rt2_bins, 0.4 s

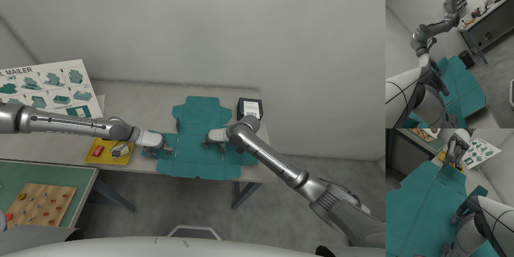R 529 -70 7, 0 1 -100, 27 96 1, 26, tips 15 22 122, 17 80 124, 7 47 80, -11 43 71. L 463 159 50, 1 -21 -98, -5 98 -21, 26, tips 15 -21 122, 17 -80 124, 7 -47 80, -11 -44 71. Base. Head 3 53. Camera 126 4 709, 59 3 -80, 6 -100 0

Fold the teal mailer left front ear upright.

0 128 128 128 128 128 128 183 128 128 128 128 128 128 128 128 128 128 128 128 105 130 99 122 127 128 191 128 128 128 128 128 128 128 128 128 128 128 128 128 128 128 128 128
